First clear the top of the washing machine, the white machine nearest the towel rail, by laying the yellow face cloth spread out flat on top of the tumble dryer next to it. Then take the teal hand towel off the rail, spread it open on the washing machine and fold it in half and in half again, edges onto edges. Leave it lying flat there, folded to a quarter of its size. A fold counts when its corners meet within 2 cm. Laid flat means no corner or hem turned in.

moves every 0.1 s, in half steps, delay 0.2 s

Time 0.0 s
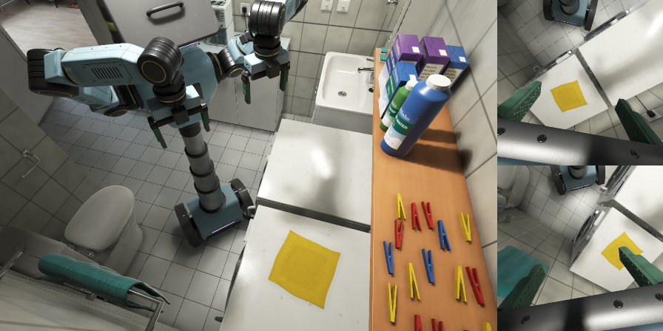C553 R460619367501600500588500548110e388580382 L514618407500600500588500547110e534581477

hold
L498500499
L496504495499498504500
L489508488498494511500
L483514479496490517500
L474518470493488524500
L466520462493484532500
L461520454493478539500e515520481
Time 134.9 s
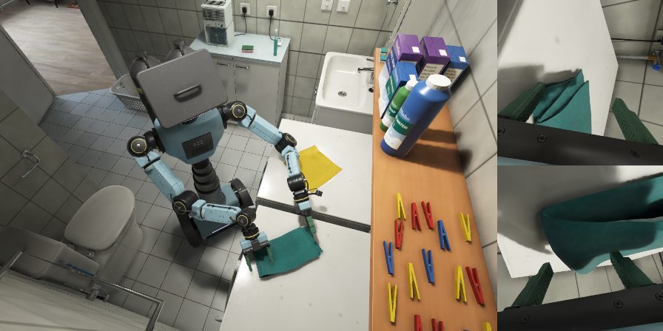C553 R511771321528561426593499536084e426750386 L567763358529550418490417446100e547753475

R506502502500500500484
R512502504500500500468
R514500505
R514500505501500503476
R517502504
R520502506500500500490
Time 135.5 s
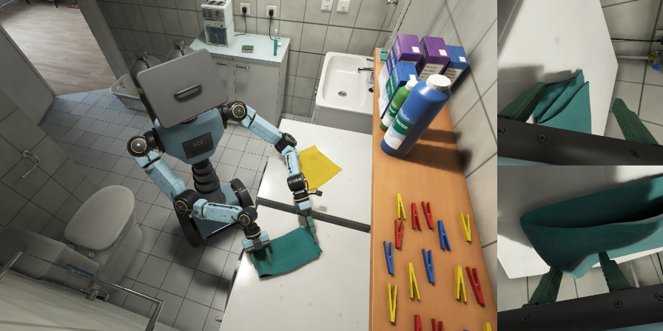C553 R514771322528561426593499536046e428748387 L567763358529550418490417446100e547753475

R517502507500500500490
R517502507500500500490
R517502507500500500490
R514504505500500500490
R508504503501500498490
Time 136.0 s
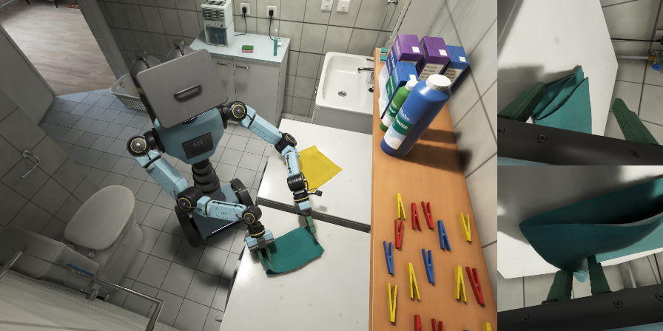C553 R518771324528561426594500535020e433745389 L567763358529550418490417446100e547753475

R504504501503498499493
R501502498502498501494
R501502498500500500495
hold
hold
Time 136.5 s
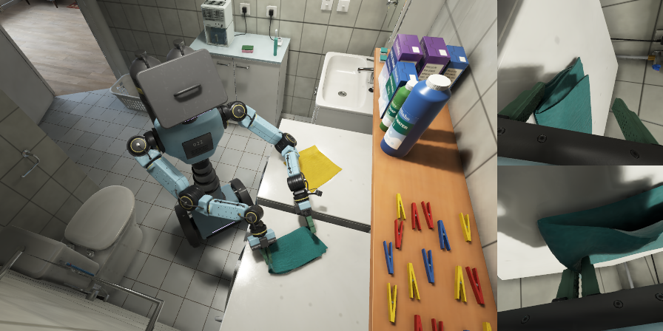C553 R519771324528562427593500536006e433744389 L567763358529550418490417446100e547753475

R500500500
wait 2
R500500500500500500525
R500498500
R498496499499498502500
R498494499
R499494502502498501500
R499494502502496501540
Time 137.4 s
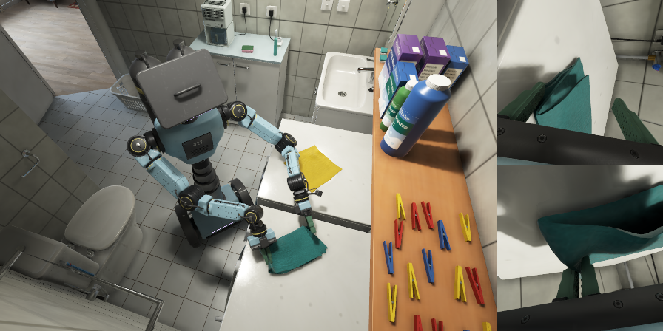C553 R519770324529561426593500536013e433745389 L567763358529550418490417446100e547753475

R497492501500496500540
R497490501500494500540
R499488502500494500540
R497488501500494500532
R497488501500494500500
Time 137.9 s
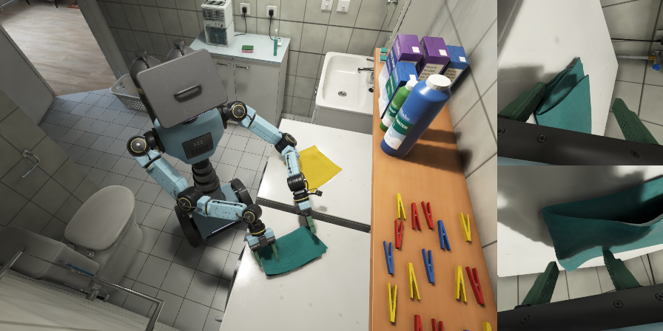C553 R519768325531562428592500540081e431746388 L567763358529550418490417446100e547753475

R499488502500494500500
R499488502
R497492501500498500500
R498494499
hold
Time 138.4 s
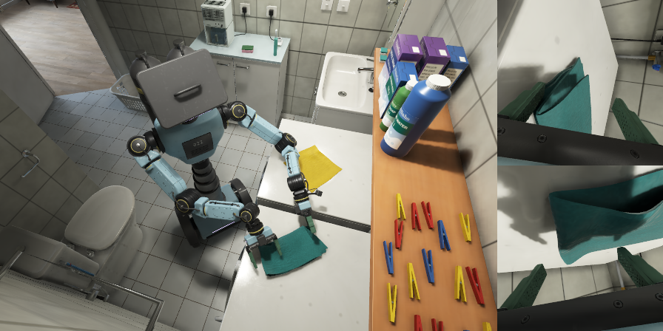C553 R518765325535562429590500544105e429747386 L567763358529550418490417446100e547753475

hold
hold
L500490500501502498500
L500478500503504495500
L498470499506506492500
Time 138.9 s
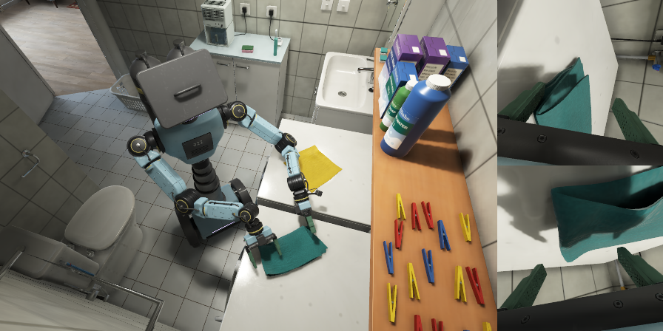C553 R518764325535562430589500545105e429747386 L567762358529550418489417445100e547753475

L497472498508508488465
L498484496511514484500
L502494494514520480500
L505498489514520476500
L505500486514520476500
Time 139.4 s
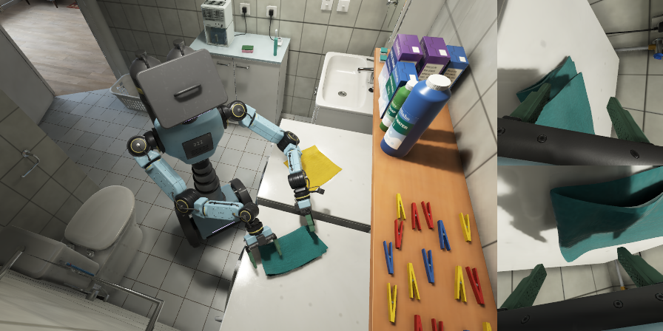C553 R518764325535562430589500545105e429747386 L567757357527553420475423441076e550748474

L504500483516520477500
L508500481516520477500
L509502480514522476500
L508502481513522477500
L508502481513520477500
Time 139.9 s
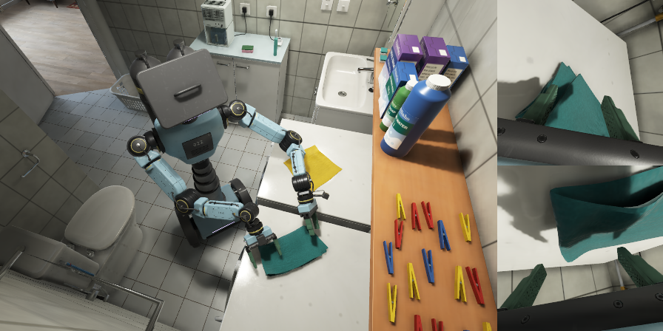C553 R518764325535562430589500545105e429747386 L569757352524559423445443439065e552741468

L508500481514520476500
L505502479516522477500
L503504478515522479500
L504508476513522477500
L503510475513522477500
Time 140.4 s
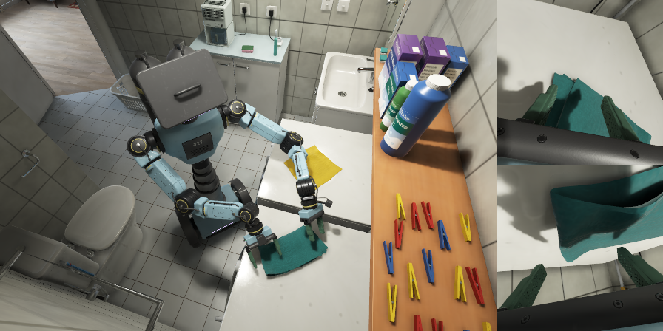C553 R518764325535562430589500545105e429747386 L571758347522564427424465446065e552736460

L499510473515522479500
L498512472515522479500
L500514471513522477500
L500514471512522479500
L500510476511518484500
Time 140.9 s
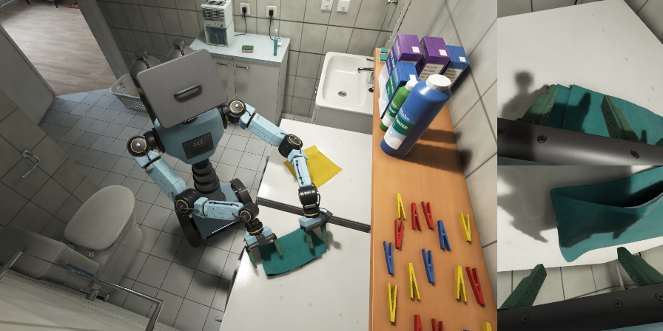C553 R518764325535562430589500545105e429747386 L571761339521569431409489461065e548732451

L498508482508512488500
L498504492505506493500
hold
hold
L501500498500500500490
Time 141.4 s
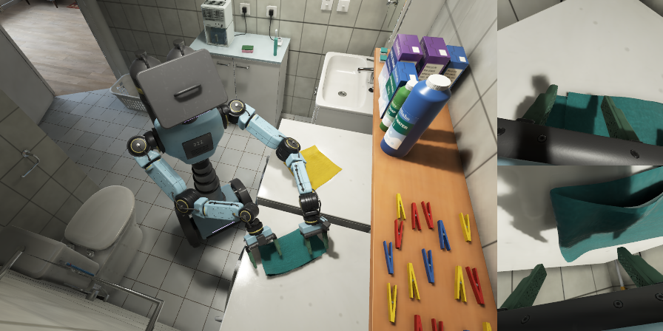C553 R518764325535562430589500545105e429747386 L571763335521571433405500470065e546730445

L502504497499500502500
L501508496498500503500
L499510494498500503500
L500510493499500504500
L500510493499500504500
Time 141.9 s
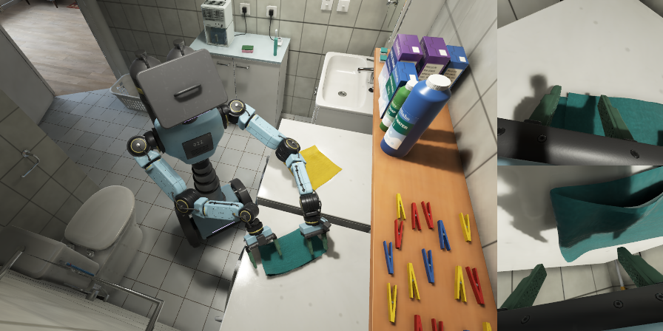C553 R518764325535562430589500545105e429747386 L571764334520571432405498470055e545730445

L499510494497500505500
L501510496497500505500
L502510494499500504500
L500510493499498504500
L497508493498500503500
